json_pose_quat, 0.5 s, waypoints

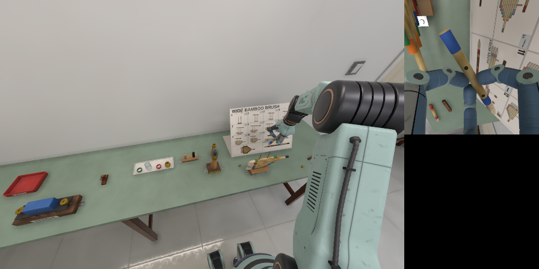R 480 -343 143, 16 -8 -98, 84 -51 18, 11, tips 0 -12 131, 15 8 132, -10 3 130. Base. Camera 54 192 698, 70 -16 -70, -22 -98 0
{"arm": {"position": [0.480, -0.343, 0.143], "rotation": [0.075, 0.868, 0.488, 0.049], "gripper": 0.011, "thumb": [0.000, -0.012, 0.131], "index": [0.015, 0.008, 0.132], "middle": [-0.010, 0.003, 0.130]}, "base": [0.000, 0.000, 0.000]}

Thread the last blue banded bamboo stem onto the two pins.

{"arm": {"position": [0.485, -0.315, 0.168], "rotation": [0.084, 0.716, 0.693, 0.024], "gripper": 0.000, "thumb": [0.000, -0.010, 0.129], "index": [0.006, 0.003, 0.127], "middle": [-0.006, 0.004, 0.128]}}
